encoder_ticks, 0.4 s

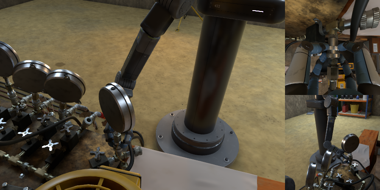R joints 30 117 -26 52 -48 -63 -19, 490 -245 361, 76 25 -59, 18 81 57, 34, tips 0 -23 145, 25 4 144, 3 27 147, -21 -8 144. Camera 962 42 993, -75 -31 -59, -40 92 2
2384,3375,1757,2645,1501,1335,1835,34,0,-23,145,25,4,144,3,27,147,-21,-8,144

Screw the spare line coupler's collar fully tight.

2360,3311,1888,2808,1720,1387,1711,19,0,3,130,-10,-5,123,-2,-13,119,9,9,124
